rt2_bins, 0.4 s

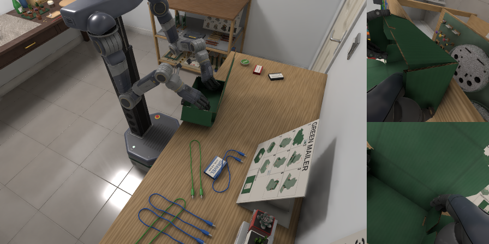R 482 -153 72, 8 8 -99, 98 15 10, 96, tips 15 -21 119, 21 113 120, 4 113 121, -12 117 116, -28 110 98. L 498 72 29, 65 24 -72, -16 97 17, 5, tips 14 -46 124, 20 -67 125, 4 -65 124, -12 -64 121, -28 -65 109. Base. Camera 810 -815 848, -33 54 -77, 88 47 -5

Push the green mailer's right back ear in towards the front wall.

0 130 128 126 128 128 128 1 128 135 130 128 126 129 128 127 127 128 125 130 128 126 129 128 128 128 128 128 128 254 128 129 129 128 127 128 128 128 128 128 128 128 128 128 128 128 128 128
